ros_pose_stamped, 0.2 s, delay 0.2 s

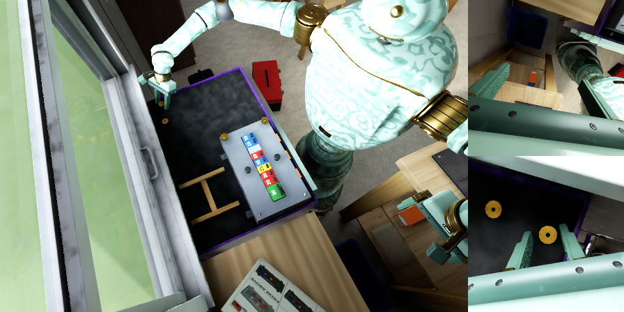R 556 -545 15, 43 10 -90, 23 -97 0, 43. L 347 368 303, -2 0 -100, -23 -97 0, 110. Base. Camera 676 194 907, -20 -35 -91, -77 63 -8
right_pose: {position: {x: 0.5558, y: -0.5445, z: 0.0152}, orientation: {x: -0.967, y: -0.114, z: -0.227, w: 0.025}}
right_gripper: {position: 0.0428}
left_pose: {position: {x: 0.3467, y: 0.3677, z: 0.3029}, orientation: {x: 0.993, y: -0.118, z: -0.008, w: 0.000}}
left_gripper: {position: 0.1100}
base: {forward: 0.0000, left: 0.0000, turn_left: 0.000}

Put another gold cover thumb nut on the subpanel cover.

right_pose: {position: {x: 0.5562, y: -0.5445, z: 0.0128}, orientation: {x: -0.967, y: -0.114, z: -0.226, w: 0.025}}
right_gripper: {position: 0.0092}
left_pose: {position: {x: 0.3474, y: 0.3675, z: 0.3027}, orientation: {x: 0.993, y: -0.118, z: -0.008, w: 0.000}}
